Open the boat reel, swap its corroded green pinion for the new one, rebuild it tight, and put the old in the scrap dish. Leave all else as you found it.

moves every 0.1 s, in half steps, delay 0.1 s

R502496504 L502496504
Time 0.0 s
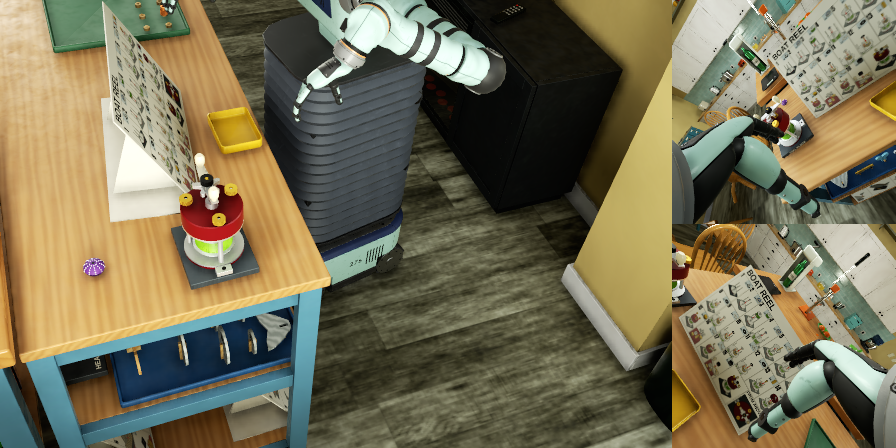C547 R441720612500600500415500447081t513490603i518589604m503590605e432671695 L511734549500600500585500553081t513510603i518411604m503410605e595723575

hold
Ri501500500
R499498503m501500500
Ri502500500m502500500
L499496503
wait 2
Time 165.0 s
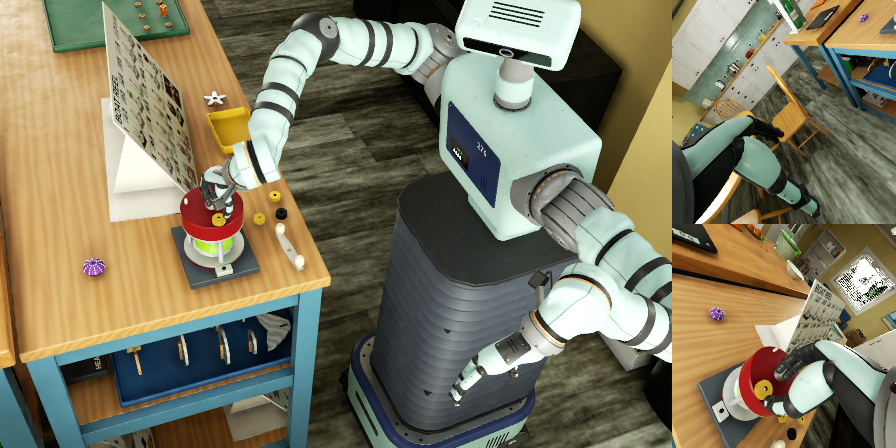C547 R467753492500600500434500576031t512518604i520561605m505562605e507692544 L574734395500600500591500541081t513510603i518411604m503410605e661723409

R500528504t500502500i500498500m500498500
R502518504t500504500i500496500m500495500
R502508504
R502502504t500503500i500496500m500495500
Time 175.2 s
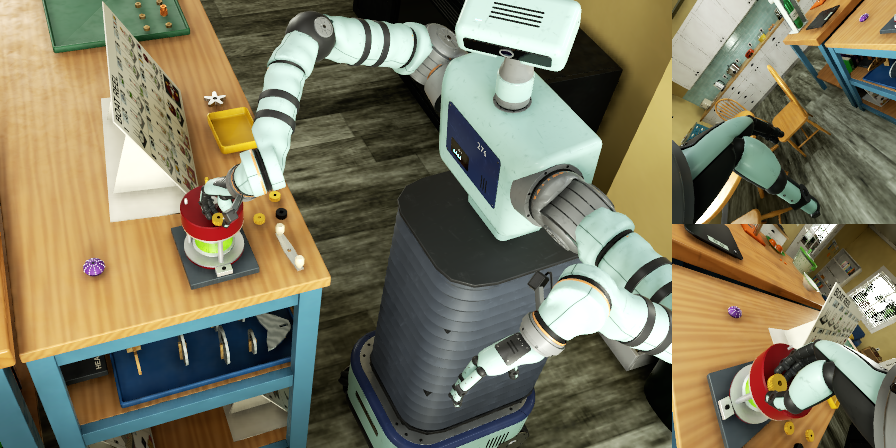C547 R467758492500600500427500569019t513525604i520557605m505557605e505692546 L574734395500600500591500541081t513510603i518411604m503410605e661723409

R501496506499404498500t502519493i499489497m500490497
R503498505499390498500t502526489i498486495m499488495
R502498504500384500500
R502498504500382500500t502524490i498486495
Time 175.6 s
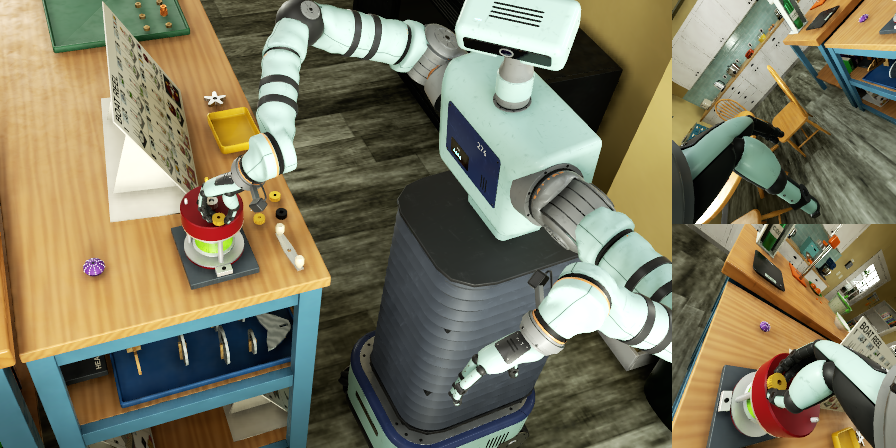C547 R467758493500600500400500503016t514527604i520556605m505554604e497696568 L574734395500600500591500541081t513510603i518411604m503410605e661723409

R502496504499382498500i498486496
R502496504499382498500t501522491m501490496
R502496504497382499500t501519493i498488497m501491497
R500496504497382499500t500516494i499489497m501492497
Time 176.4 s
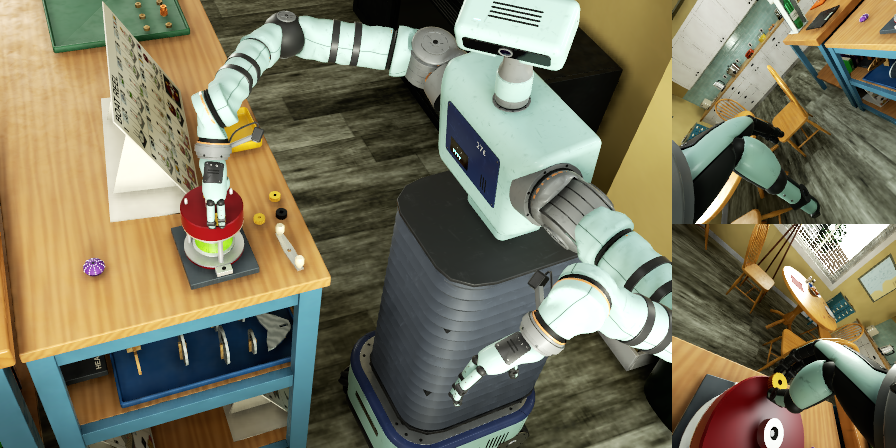C547 R467758493500600501518501402017t513526604i520556605m504555605e492719579 L574734395500600500591500541081t513510603i518411604m503410605e661723409

R504496503499484498500t501500500i500502500
R504498503500558500500t500499500i500502500m500502500
R505498504501598502500t500499499i500503500m500503500e502456560
R505496504501612502500m500503500
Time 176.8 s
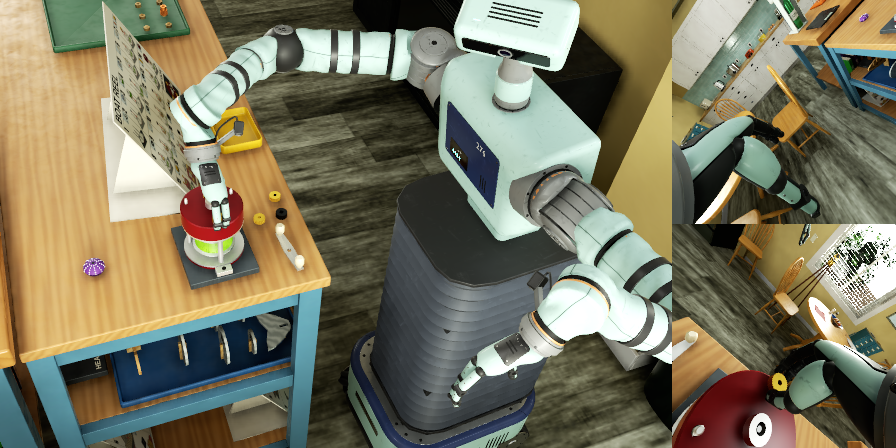C547 R467758493500600501512501401021t513524604i520559605m504557605e492716583 L574734395500600500591500541081t513510603i518411604m503410605e661723409

R504496503498616501500i500501500
R504496500498616501500t500499500
R504496498498616501500t500498500i500499500
R502496499498618501500t500497501m500499500
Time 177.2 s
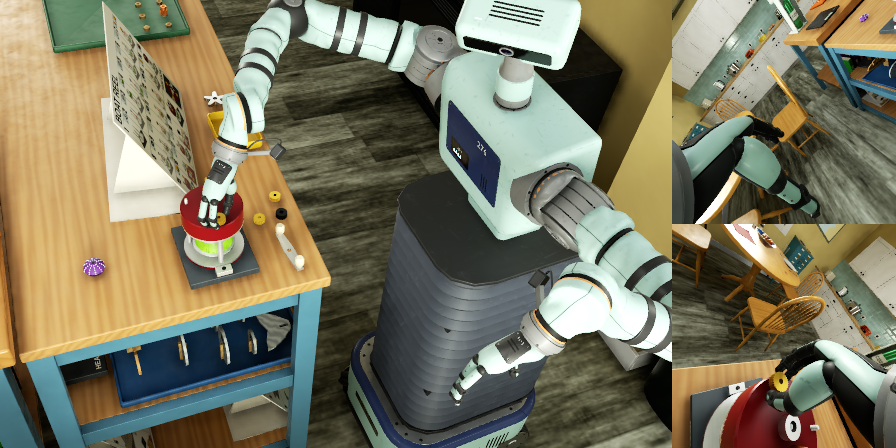C547 R467758493501600501439501420024t513523603i520560605m504559605e494704584 L574734395500600500591500541081t513510603i518411604m503410605e661723409

R501496502501618502500m501499500
R501496502501618502500
R500496500501618502500m501500500
R501496502503614501500t499501500i500498500m500498500
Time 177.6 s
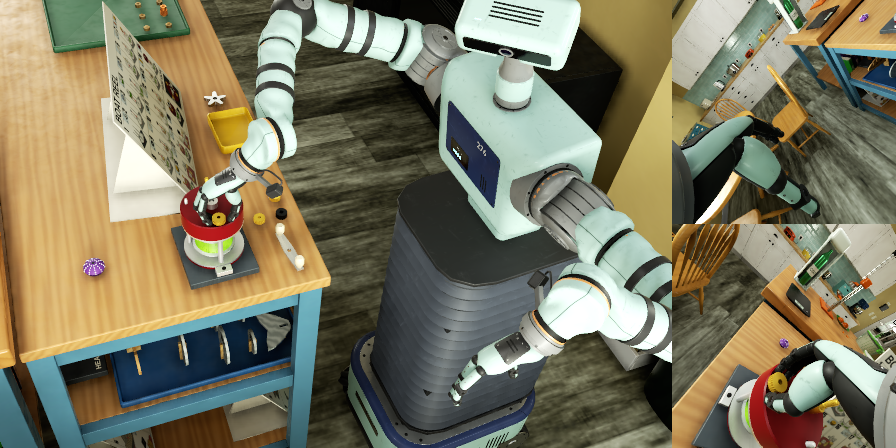C547 R467758493501600499400501509026t513520604i520559605m505559605e500692560 L574734395500600500591500541081t513510603i518411604m503410605e661723409

R503494501503606501500t499504500i500496500m500496500
R503494501501590502500i500495500
R503496501500554500500t500503500i500499500m500499500
R504496503500518500500t502512497i499495499m500496499
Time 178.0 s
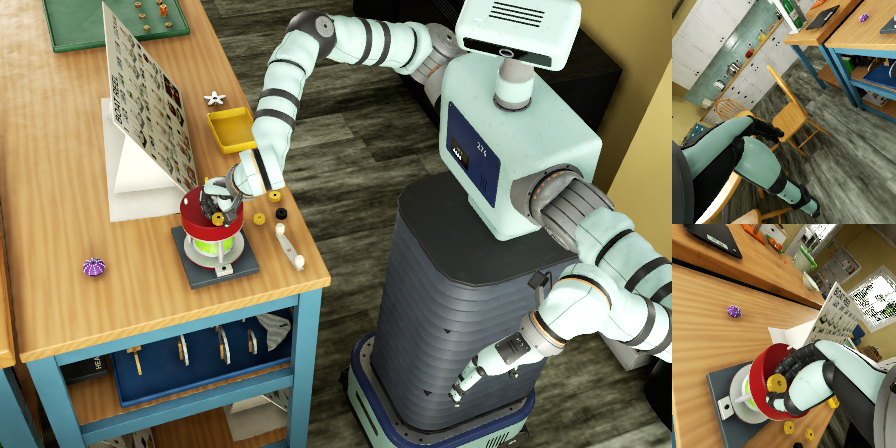C547 R467757492500600500432500573021t512523604i520556605m505556605e507692543 L574734395500600500591500541081t513510603i518411604m503410605e661723409

Rt503521493i499490497m499490496
Rt503522491i498489496m499489495
R502496504500492500500t502524491i498488496m499488495
R503496505500460500500t502522491i498489496m500489495
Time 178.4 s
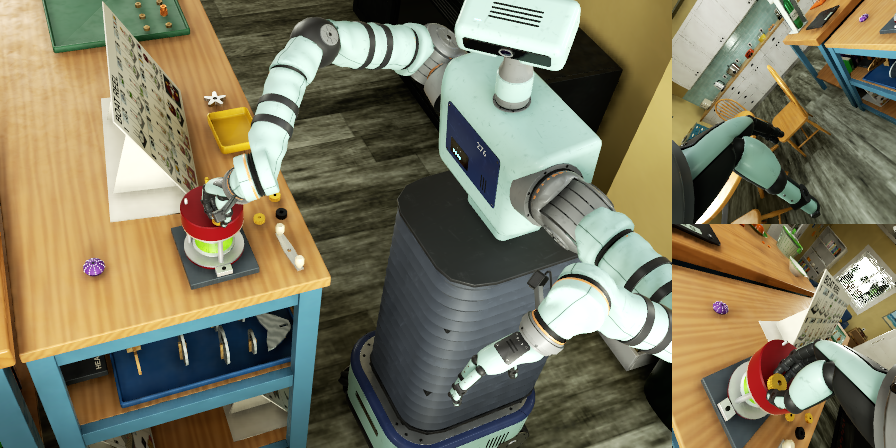C547 R467757492500600500434500575016t513526604i520555605m505555605e507692543 L574734395500600500591500541081t513510603i518411604m503410605e661723409

R503498505500426500500
R503498505499402498500t501520492i499490497m500490496
R503496505499388498500t500518493i499491497m500491496
R503496505500382500500t499516494i499491497
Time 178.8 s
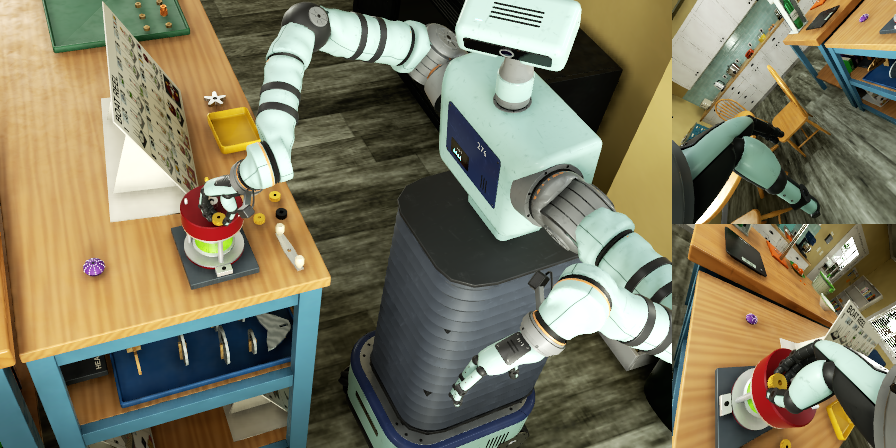C547 R467757492500600500403500525016t514526604i520555605m505555604e499692561 L574734395500600500591500541081t513510603i518411604m503410605e661723409

R502498504500380500500t498514495i499492498m500492497
R502498504499382498500t498513495m500492497
R503496505499384498500i499493498
R501498506497384499500i499492498
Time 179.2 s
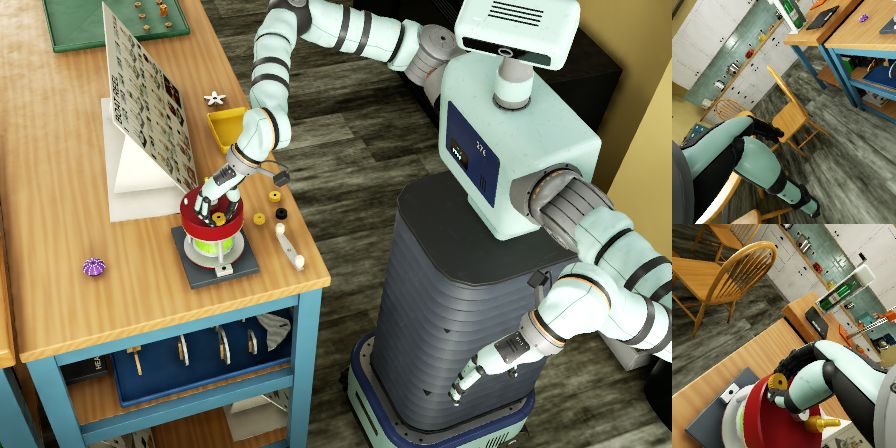C547 R467757493501600501420501440017t513526603i520555605m505556605e494703582 L574734395500600500591500541081t513510603i518411604m503410605e661723409

R500498504497386499500t501518494i498490497m500489496
R500496504498386501500t502520492i498489496m499487495
R499496503497386499500t501517494i499491497m499489496
R499496503497394499500t500506498i500497499m500496499
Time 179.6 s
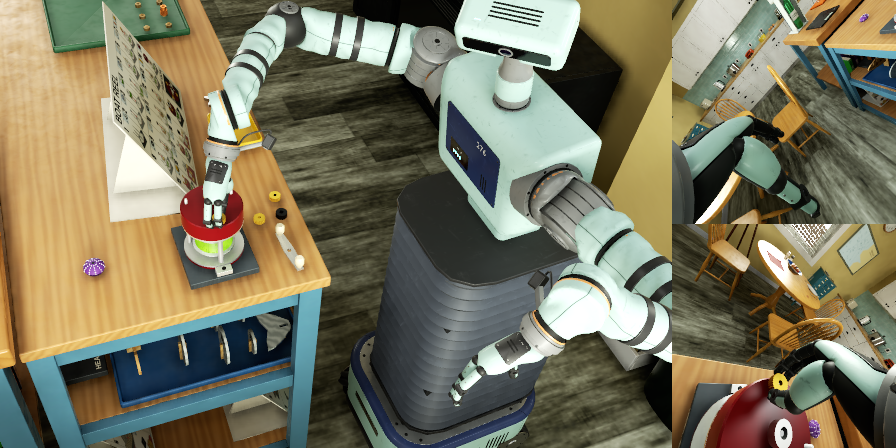C547 R467757493500600501495501400016t512526603i520555605m505556605e492716582 L574734395500600500591500541081t513510603i518411604m503410605e661723409

R501496502497410499500t500499500i500501500m501501500
R502498504500476500500t500499500i500502500m501502500
R504498503501552502500t500499500i500502500m500502500e500480538
R503496505501596502500t500499500i500502500m500502500
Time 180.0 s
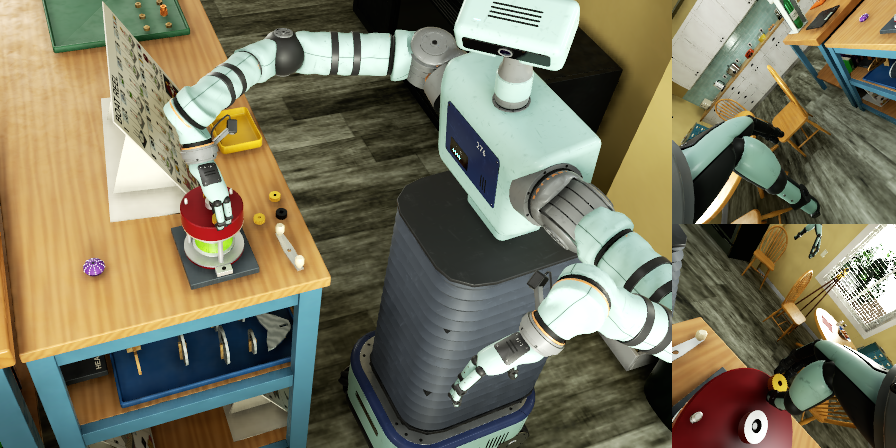C547 R467758493500600501532501405021t512524604i520556605m506557605e492718580 L574734395500600500591500541081t513510603i518411604m503410605e661723409

R503496505498610501500
R504498503498612501500i500501500m500501500
R504496500498612501500
R502496499497614499500
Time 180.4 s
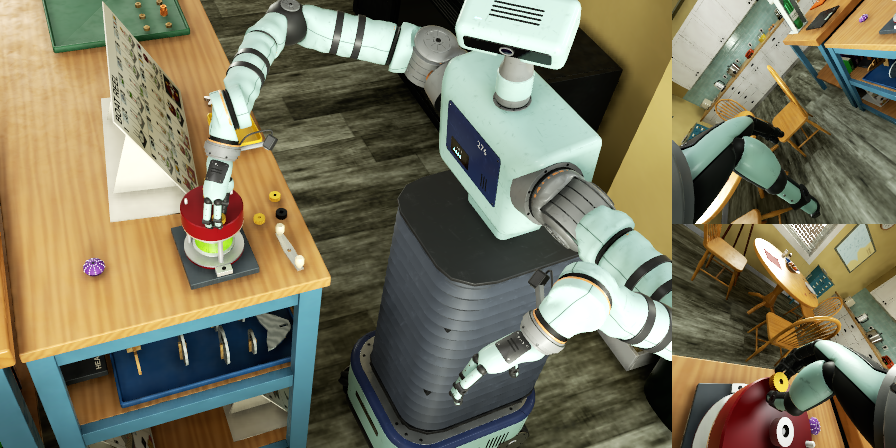C547 R467758493500600501452501412024t512523604i520559605m505560605e494704585 L574734395500600500591500541081t513510603i518411604m503410605e661723409

R502496499497616499500
R501496502500618500500t500499500i500499500e518446409
R501496502501618502500t500498500m500499500 Le496506497
R503496501501618502500t500497500i500500501
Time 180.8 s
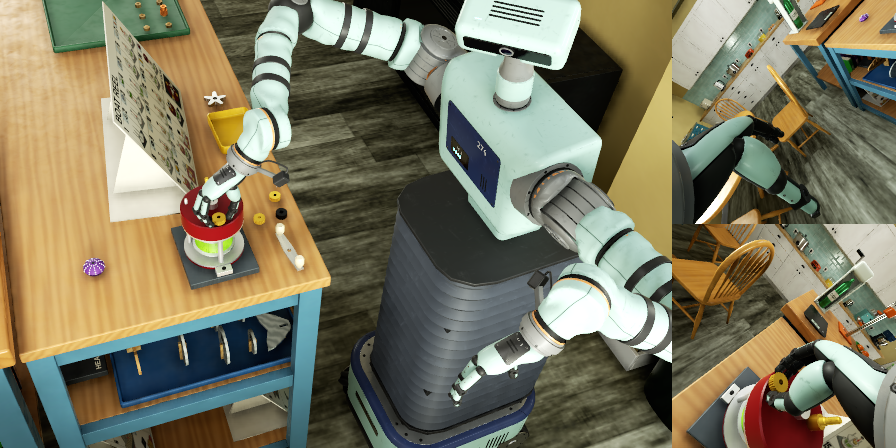C547 R467757493501600499402501482024t512523604i520559605m505560605e498693567 L574734395500600500591500541081t513510603i518411604m503410605e661723409

R503498501503616501500t501499501i500499500m500499500
R500494500503608501500t501499501i499500500
R503494501500594500500t501508499i499496499m500496499
R505496502500530500500t500503500i500496500m500496500
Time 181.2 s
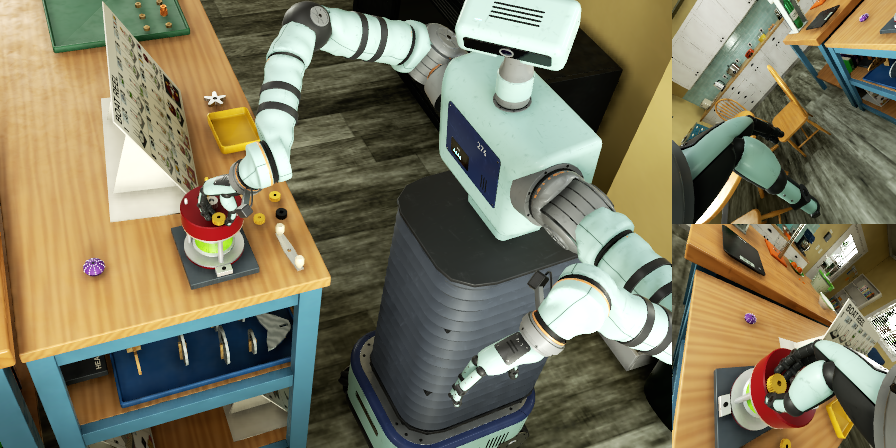C547 R467757493500600500421500562025t513521604i520558605m505559605e507690545 L574734395500600500591500541081t513510603i518411604m503410605e661723408

R504498503500454500500t500507498i500497499m500497499
R503498505499408498500t501515496i499493498m500494498
R503498505499390498500t502524490i498488496m499490495
R502498504500384500500t502524490i498487496m499490496
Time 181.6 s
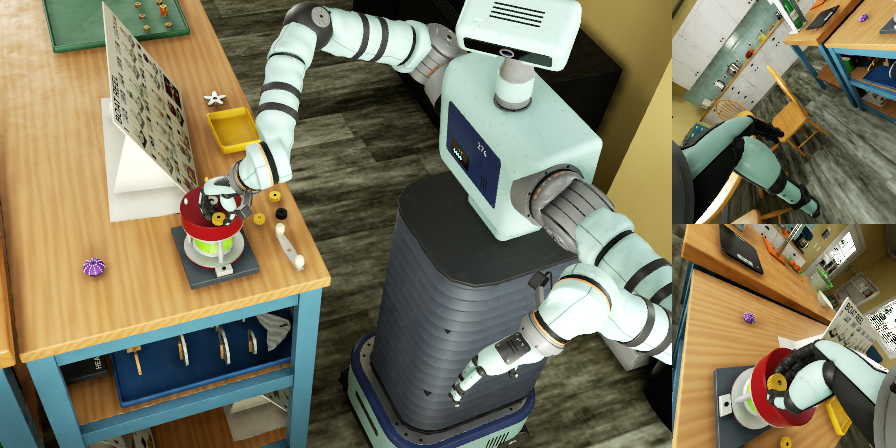C547 R467757493500600500404500528017t513526604i520557605m505555604e500691560 L574734395500600500591500541081t513510603i518411604m503410605e661723408

R502498504500384500500t502524490i498485496m500489496e468540604
R502496504499382498500
R500496504499382498500t501522491
R502498504497384499500t501520492i498487496m500489496
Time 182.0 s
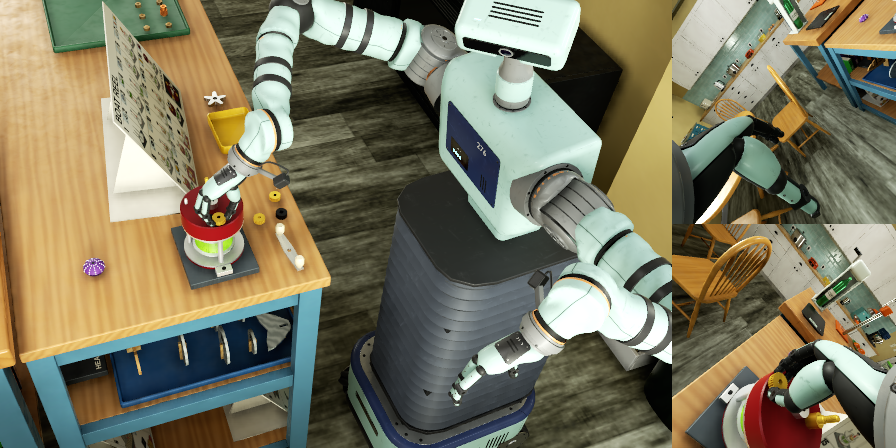C547 R467757493501600501418501443016t513527603i520556605m505555604e495701581 L574734395500600500591500541081t513510603i518411604m503410605e661724408

R502498504497388499500t501517494i498489497m500492497
R501496502499388498500t501513496i498492498m500493498
R501496502499384498500t501510497i499493498m500495498
R501498502497390499500t500505498i500497499m500498499
